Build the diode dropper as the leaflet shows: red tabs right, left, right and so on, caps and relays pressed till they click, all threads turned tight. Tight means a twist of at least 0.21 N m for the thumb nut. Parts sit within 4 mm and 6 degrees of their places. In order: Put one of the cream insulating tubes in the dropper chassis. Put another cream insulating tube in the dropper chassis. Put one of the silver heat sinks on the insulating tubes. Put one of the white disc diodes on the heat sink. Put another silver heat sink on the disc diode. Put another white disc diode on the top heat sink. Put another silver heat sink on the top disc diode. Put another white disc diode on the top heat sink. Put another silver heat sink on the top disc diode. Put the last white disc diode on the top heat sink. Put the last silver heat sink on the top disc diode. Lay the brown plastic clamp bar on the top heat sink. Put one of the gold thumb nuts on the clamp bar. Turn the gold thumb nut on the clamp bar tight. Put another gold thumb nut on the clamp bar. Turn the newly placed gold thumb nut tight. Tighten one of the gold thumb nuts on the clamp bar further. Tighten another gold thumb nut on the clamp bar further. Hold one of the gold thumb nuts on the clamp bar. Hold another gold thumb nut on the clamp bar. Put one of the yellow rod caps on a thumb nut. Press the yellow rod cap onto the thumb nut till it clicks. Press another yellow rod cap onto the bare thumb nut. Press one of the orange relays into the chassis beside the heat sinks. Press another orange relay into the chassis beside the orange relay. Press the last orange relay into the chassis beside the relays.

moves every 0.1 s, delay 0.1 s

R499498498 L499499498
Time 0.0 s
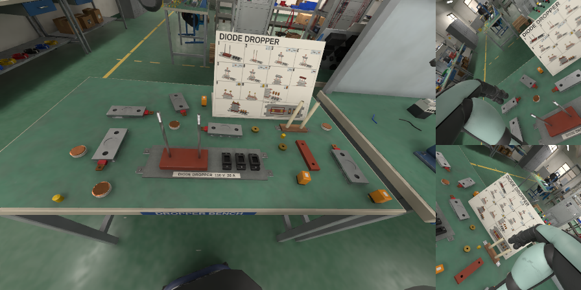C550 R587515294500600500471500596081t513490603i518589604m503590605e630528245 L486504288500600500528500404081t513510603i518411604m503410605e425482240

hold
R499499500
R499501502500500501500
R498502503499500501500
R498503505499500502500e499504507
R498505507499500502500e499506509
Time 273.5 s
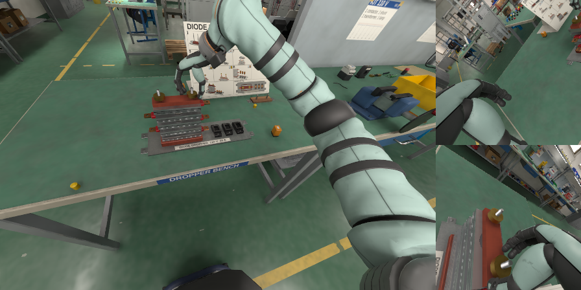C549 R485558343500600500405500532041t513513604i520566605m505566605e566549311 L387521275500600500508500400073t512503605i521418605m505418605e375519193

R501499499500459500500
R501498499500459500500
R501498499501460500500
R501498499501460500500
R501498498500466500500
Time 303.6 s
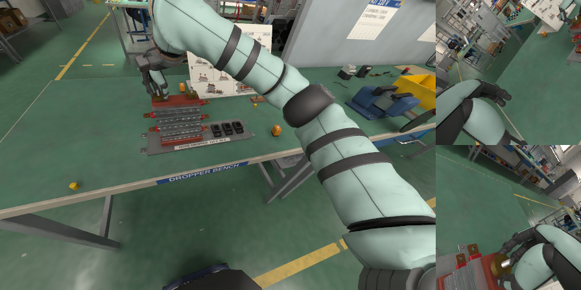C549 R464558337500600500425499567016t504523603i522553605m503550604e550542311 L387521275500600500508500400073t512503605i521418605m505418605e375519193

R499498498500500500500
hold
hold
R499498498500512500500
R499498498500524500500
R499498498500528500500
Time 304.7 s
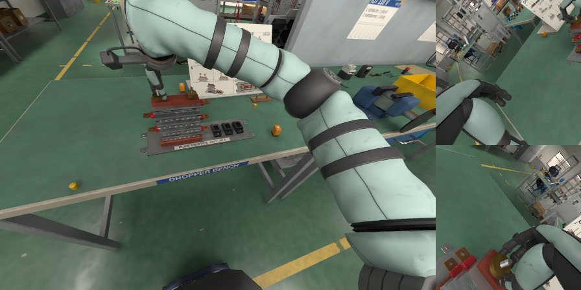C550 R465558337499600501459499591013t503525602i521552604m503547603e546535309 L387521275500600500508500400073t512503605i521418605m505418605e374519193

R497497497500501500500
R496497496499505500500
R495498495499510500500t519529487
R494498495500511499500m501490495
R493497495500511499500t519528487
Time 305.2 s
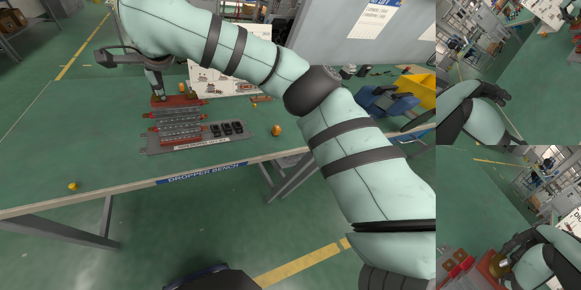C550 R464558337499600500468500595012t504525602i521552604m503547603e545533309 L387521275500600500508500400073t512503605i521418605m505418605e374519193

R493497495500507500500
hold
hold
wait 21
Rt510515496i498493497m500494497
Rt499500500i500499500m500499500
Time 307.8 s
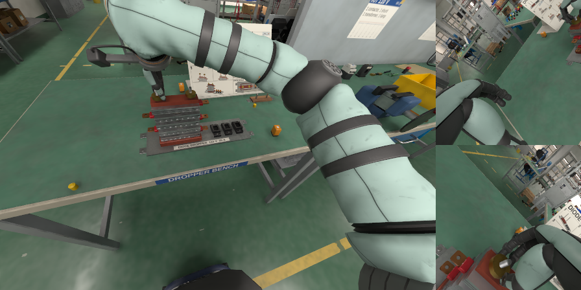C550 R464558337499600501475499597011t502526602i521551604m504548603e542531308 L387520275500600500508500400073t512503605i521418605m505418605e374519192

Rt500499500i500501500m500501500
Rt502498500i500502500m500501500
Rt505498500i500503500m500500499
Rt506498501i500503500m500500499
Rt511493503i500509501m501508500
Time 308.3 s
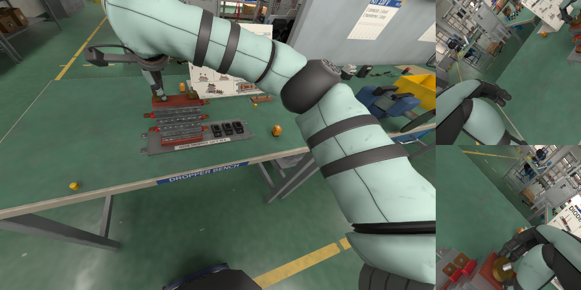C549 R464557336499600500476499597019t496522601i521553604m503553605e543531308 L387521275500600500508500400073t512503605i521418605m505418605e375519193

R499498498t513491503i500511501m501513500
Rt515491502m502514500
Rt509496501i499505500m502508500
Rt502500500m501501500
hold
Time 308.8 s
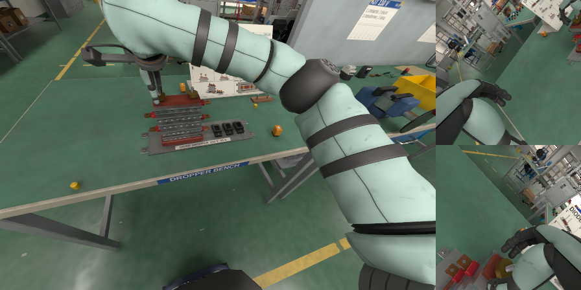C549 R463557336500600500476500597043t514511604i521565605m505568605e543531308 L387521275500600500508500400073t512503605i521418605m505418605e375519193

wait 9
R501498499
hold
R501499499
hold
R501498499500497500500
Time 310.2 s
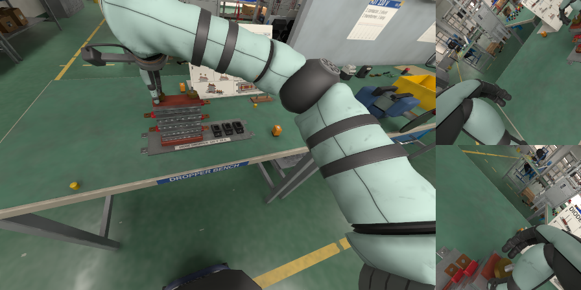C549 R463557336500600500476500597041t513512604i520565605m505566605e542531308 L387521275500600500508500400073t512503605i521418605m505418605e375519193

R501498499500483500500
R502499499500468500500
R503499500500461500500
R502498500500460500500
R501498500500460500500
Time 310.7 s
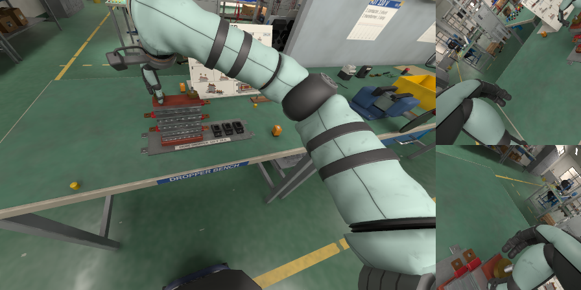C549 R463557336501600500433500574041t513512604i520565605m505566605e549540311 L387521275500600500508500400073t512503605i521418605m505418605e375519193

R501499499500459500500e497523501
R501499499500459501500
R501499499500463501500t500501500
R501499499500477500500
hold
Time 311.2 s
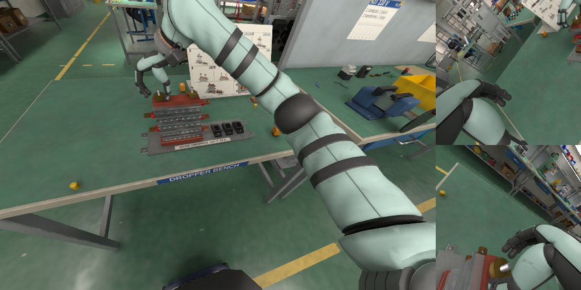C549 R463557336500600500401500512041t513512604i520565605m505566605e546548311 L387521275500600500508500400073t512503605i521418605m505418605e375519193

hold
hold
R504498498500500500500i500497500m500498500
R506499496i500495500m500496500
Rt500500501
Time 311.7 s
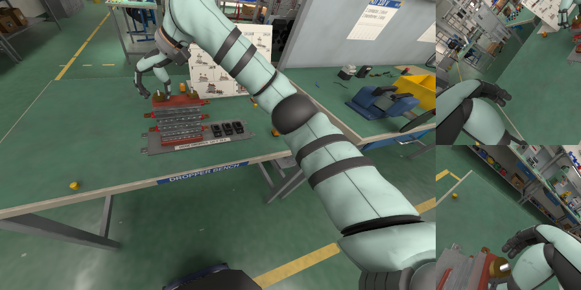C549 R463557336500600500400500509040t513513604i520565605m505565605e546548311 L387521275500600500508500400073t512503605i521418605m505418605e375519193

Ri500495500m500496500
Ri500496500m500496500
Ri500496500m500496500
Rt500500499i500496500m500496500
Ri500496500m500496500
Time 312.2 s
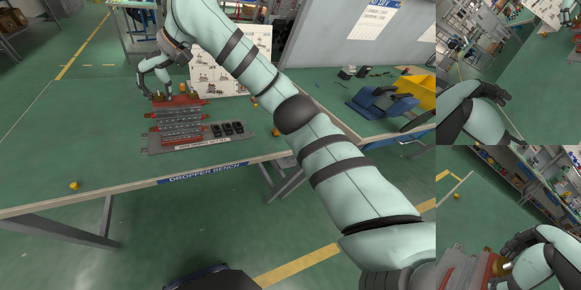C549 R464557335500600500400500509033t513512605i520558605m505559605e547548311 L387521275500600500508500400073t512503605i521418605m505418605e375519193

Ri500496500m500496500
Ri500496500m500496501
Ri500495500m500501500
R502498499t500504500i500499500m500499500
Rt501516498i499494498m500494497
Rt502528493i498489495m499488495
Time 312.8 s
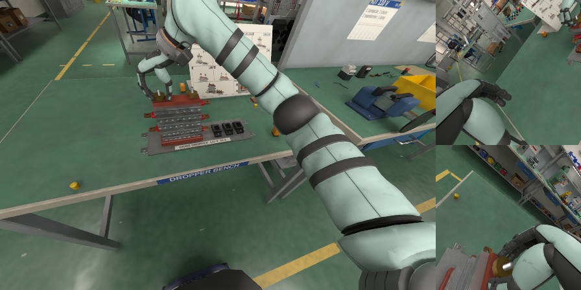C549 R464557335500600500400500509028t513513604i520552606m505556605e547548311 L387521275500600500508500400073t512503605i521418605m505418605e375519193

Rt503533487i497484493m499484492
Rt502528490i498486494m499486494
Rt503530488i497483493m499483492
Rt504531487m499482492
hold
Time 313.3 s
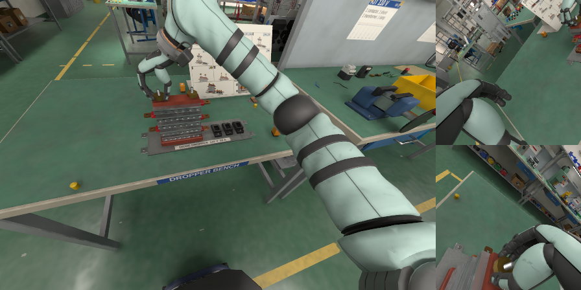C549 R464557335500600500400500509020t513520604i520551605m503554605e547548311 L387521275500600500508500400073t512503605i521418605m505418605e375519193

Rt504532487m502482492
Rt506532487
hold
hold
Ri498483493
Rt504532487
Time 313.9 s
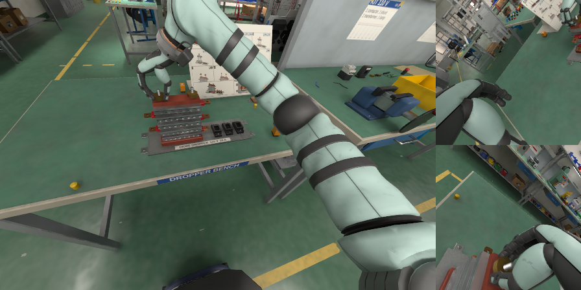C549 R464557335500600500400500508020t513520604i519551605m505554605e547548311 L387521275500600500508500400073t512503605i521418605m505418605e375519193

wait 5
R502498501500512500500
R501498501500523500500
R501498501500527501500
R501498502500527501500
R502498502500517500500
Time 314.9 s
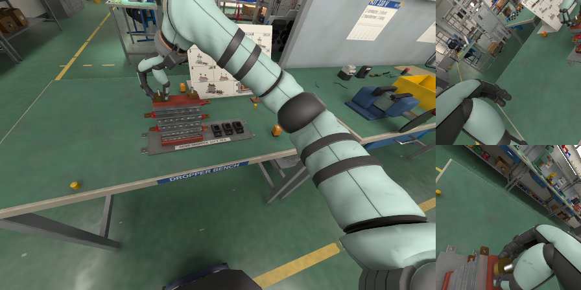C549 R464557335500600500406500534020t507519604i519549605m506554605e550546312 L387521275500600500508500400073t512503605i521418605m505418605e375519194

R503498503500507500500
R503498503
hold
R503498503501503500500
R503498503501515500500
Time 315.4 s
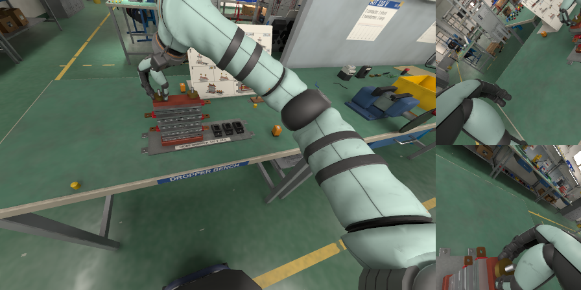C549 R464557335499600500412500547019t505519604i519548604m506555605e551545312 L387521276500600500508500400073t512503605i521418605m505418605e375519194

R502498503500525500500
R503498503500519500500
hold
hold
hold
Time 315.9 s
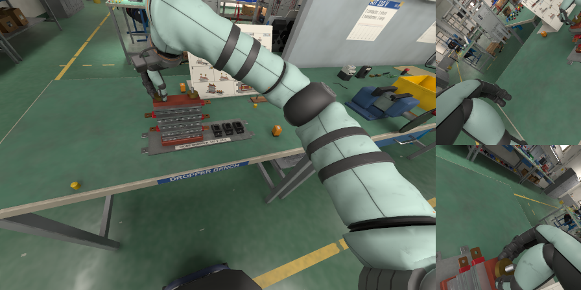C549 R464557336499600500426500567019t505519604i519548604m506555605e550541311 L387521276500600500508500400073t512503605i521418605m505418605e375519194

R503498503500516500500
R503498503500530500500
R503498502501535500500
R503498502501533499500
R504498502500521500500
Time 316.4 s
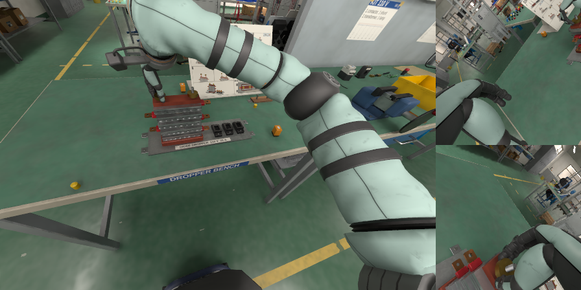C549 R463557336499600500453499588019t505520604i519548604m506554605e547535310 L387521276500600500508500400073t512503605i521418605m505418605e376519194

hold
R504498501500503500500
hold
hold
R504498501500517500500
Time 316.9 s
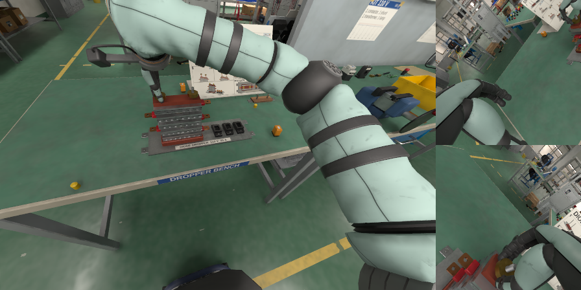C549 R463557336500600500470500595019t505520603i519548604m506555605e545531309 L387521275500600500508500400073t512503605i521418605m505418605e376519193

R504498501500533500500
R503498501501539499500
R503498500501539499500
R504498500501539500500
R504498500500536500500
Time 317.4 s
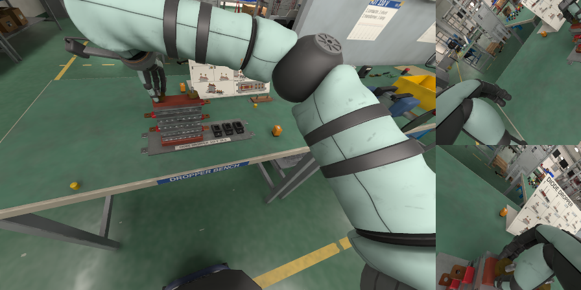C549 R464557337500600500522500598019t506519604i519548604m506554605e533521303 L387521275500600500508500400073t512503605i521418605m505418605e376519193

R503497499501523500500
hold
hold
hold
R503498498500501500500t510525492i498489495m499486494
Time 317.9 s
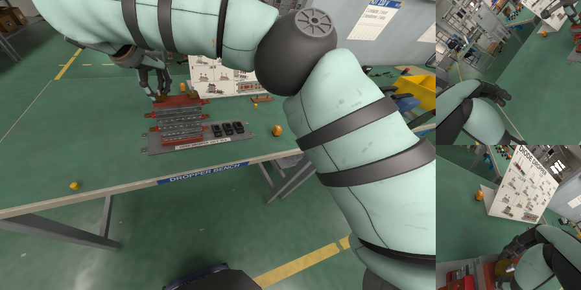C549 R464557337500600501554499584019t505519604i519548604m506554605e525516297 L387521275500600500508500400073t512503605i521418605m505418605e376519193

Rt504509499i499496499m500495499
Rt500499500i500501500m500501500
Rt500499500i500501500
Rt500499500i500502500m500502500
R502498498t501498500i500502500m500502500
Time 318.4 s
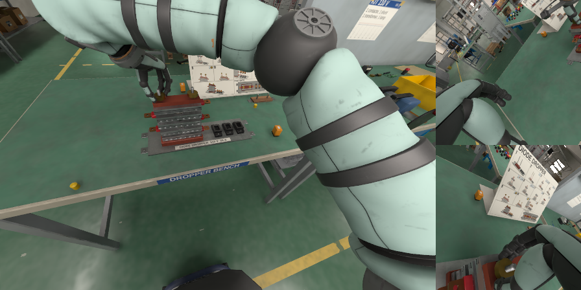C549 R464557337500600501554499584024t505517604i519551605m506557606e524516297 L387521275500600500508500400073t512503605i521418605m505418605e375519193

Rt502496500i500506500m499505500
Rt505492500i500514499m499510499
Rt506496500i500515499m499508499
Ri501509500m500504499
Rt503501501i501502501
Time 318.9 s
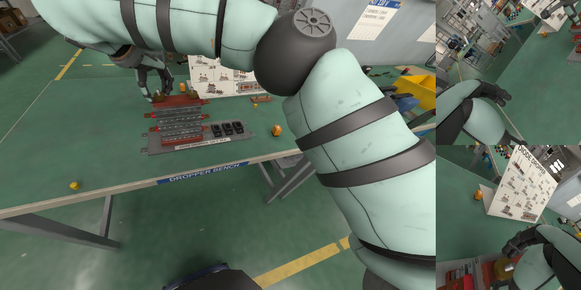C549 R464557337500600501554499584042t510511604i519565605m506566605e524516297 L387521275500600500508500400073t512503605i521418605m505418605e375519193

Rt502502501
hold
Rt501501500
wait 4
R502490499
R502481499500499500500
R503478499500495500500
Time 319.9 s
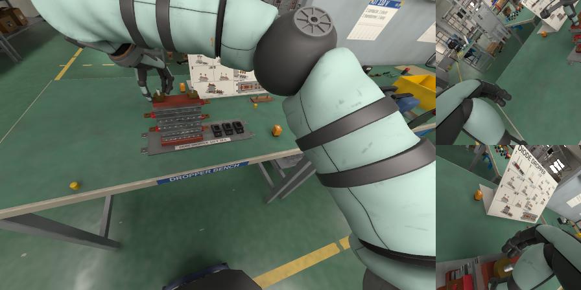C549 R464556337500600501554499584040t513513604i520565606m506566605e524516297 L387521275500600500508500400073t512503605i521418605m505418605e375519193

R505479499500490500500
R507487500500486500500
R508495501500483501500
R508499501500482500500
R508499500500482500500
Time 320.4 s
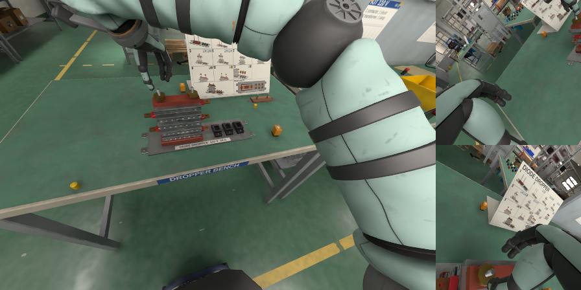C549 R466548338500600501536499593040t513513604i520565606m506566605e531514299 L387521275500600500508500400073t512503605i521418605m505418605e375519193

R508498500499482500500
R508498500499481500500
R508499501500481500500
R508499501500482500500e517519510
R508499500499482500500
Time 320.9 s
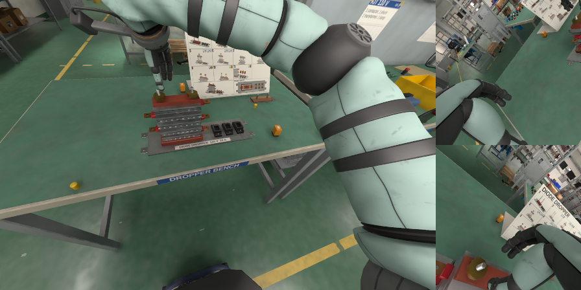C549 R470548338501600501501499600040t513513604i520565606m506566605e543520305 L387521275500600500508500400073t512503605i521418605m505418605e375519193

R508499501499482500500
R507498501500482501500
R507499500500481501500
R508499500500481500500
R508499501500482500500
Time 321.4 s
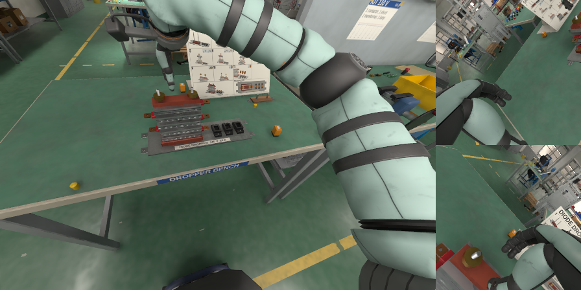C549 R473548339500600501466499594040t513513604i520565606m506566605e552529309 L387521275500600500508500400073t512503605i521418605m505418605e375519193

R508498501500482500500
R508498500499482500500
R508499500499482500500
R508499501500481500500
R507498501500481500500
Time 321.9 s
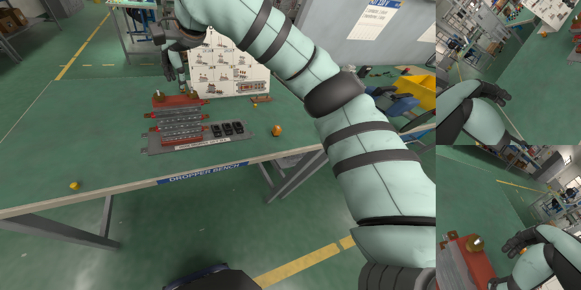C549 R477548340500600500435500576040t513513604i520565606m506566605e559536310 L387521275500600500508500400073t512503605i521418605m505418605e375519193

R507498500500482500500
R508499500500482500500
R508499501500481500500
R508499501499482500500
R508499501499482500500
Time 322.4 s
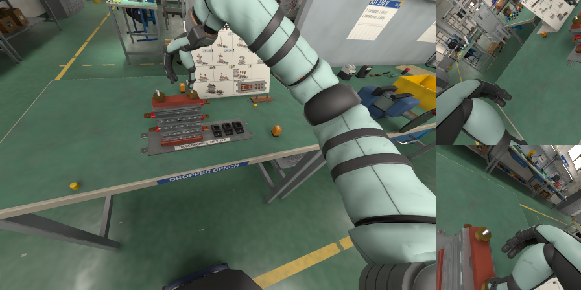C549 R480548341500600501412500548040t513513604i520565606m506566605e562541311 L387521275500600500508500400073t512503605i521418605m505418605e375519193

R508499501500482500500
R507498500500482500500
R506498500500484500500
R506499500500486500500
R506503500500487500500e495508500
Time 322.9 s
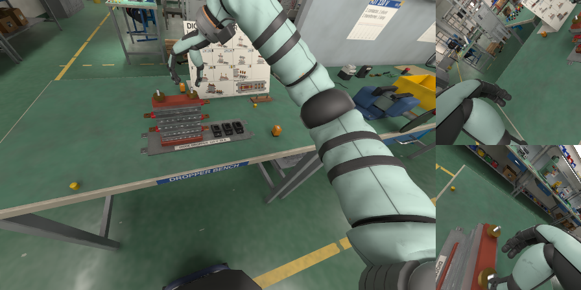C549 R484548341500600500401500516040t513513604i520565606m506566605e561544311 L387521275500600500508500400073t512503605i521418605m505418605e375519193

R505507500500489500500e495511500
R504513500500494500500
R503517499500497500500
R502514499
R501510499
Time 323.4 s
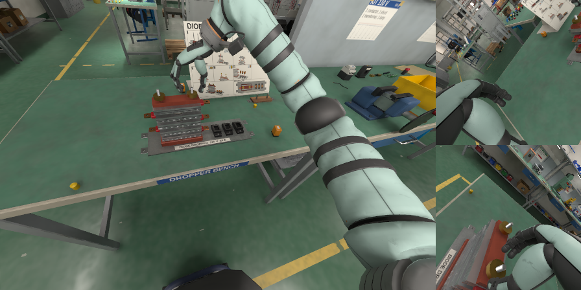C549 R485554342500600500400500500040t513513604i520565606m506566605e561549311 L387521275500600500508500400073t512503605i521418605m505418605e375519193

R501505499
hold
hold
R501498499t500503500i500497500m500498501
Rt500505500i500494500m500495501
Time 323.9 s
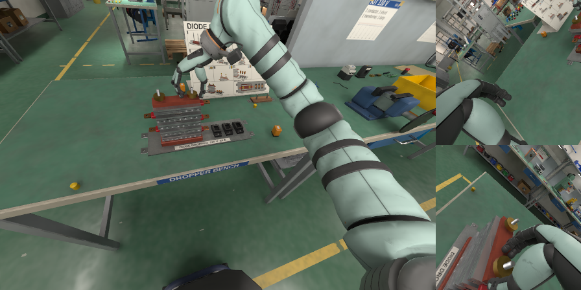C549 R485558342500600500400500500040t513513604i520565606m506566605e561551311 L387521275500600500508500400073t512503605i521418605m505418605e375519193

Rm500495500
R501498499t500505500i500494500m500494500
Rt500504500i500494500m500494500
Rt500504500i500494500m500495500
Rt500499500i500494500m500494500
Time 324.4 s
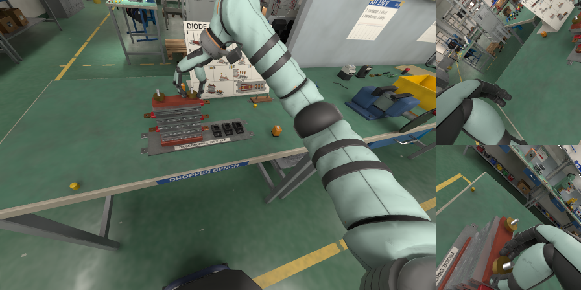C549 R485557342500600500400500500026t513518605i520557606m506558606e561551311 L387521275500600500508500400073t512503605i521418605m505418605e375519193

Ri500494500m500494500
Rm500499500
Rt501516497i499494498m499494497
Rt503530490i498489495m499489494
Rt504534487i498487494m499486493
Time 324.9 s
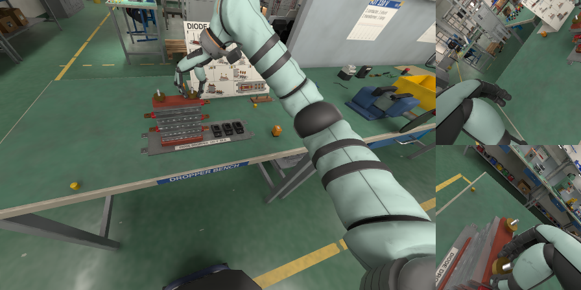C549 R485557342500600500400500500021t512519605i520551606m506554605e561551311 L387521275500600500508500400073t512503605i521418605m505418605e375519193

Rt504533487i497486494m499485493
R501498500t504534485i497484493m499483492
hold
hold
hold
Rt506534485
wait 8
R500498500500518500500
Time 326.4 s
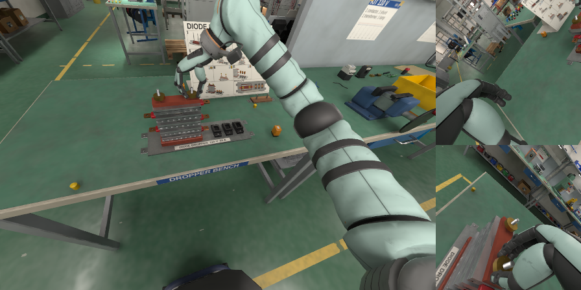C549 R485557342500600500400500500019t514521604i521551605m506555605e561551311 L387521275500600500508500400073t512503605i521418605m505418605e375519193

R500498500500535500500
R500498500500541500500
R500498502500539500500e506491499
R500498501500524501500
R500498500501509501500
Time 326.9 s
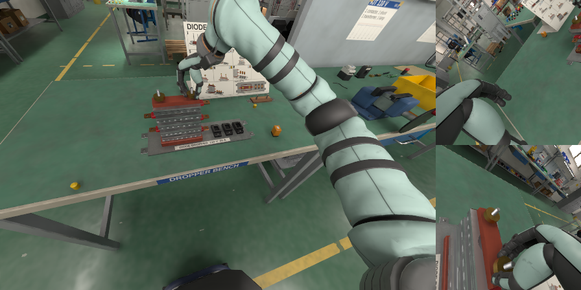C549 R485558342500600500417501556019t511521604i521550605m507555605e567548311 L387521276500600500508500400073t512503605i521418605m505418605e375519193

hold
R501498501500500500500
hold
hold
R501498501500516500500
